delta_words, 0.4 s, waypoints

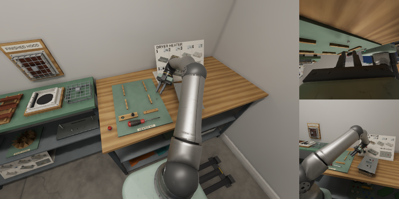R 66 574 594, -45 61 -66, 83 0 -56, 22. Camera 641, 0 74 67, 100 0 0

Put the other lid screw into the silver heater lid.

R left 8 down 43 near 11 tipnear 2 ccw 3 tipleft 1
